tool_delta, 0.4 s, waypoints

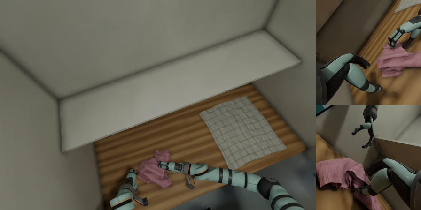R -75 958 187, -69 71 18, -68 -71 18, 41, tips 13 12 104, 18 66 105, 4 66 105. L -203 870 108, 0 100 0, 10 0 -100, 59, tips 13 -4 105, 18 -75 105, 4 -75 105. Base. Camera 1003, -9 85 52, 99 11 0

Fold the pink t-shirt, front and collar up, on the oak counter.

R499509510501500499501t500500500i500500500m500500500 L500500500t500500500i500500500m500500500
